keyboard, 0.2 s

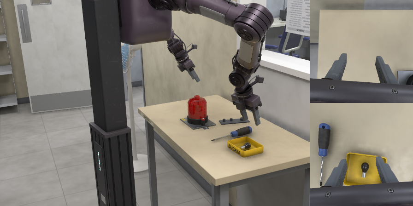R 357 572 1491, 28 94 22, 57 3 -82, 55. L 187 531 2043, 49 86 13, 25 0 -97, 55. Base. Camera 1476, -2 31 95, 100 5 0

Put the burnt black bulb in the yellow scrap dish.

R> d12 r20 w11 i3 q5 l5
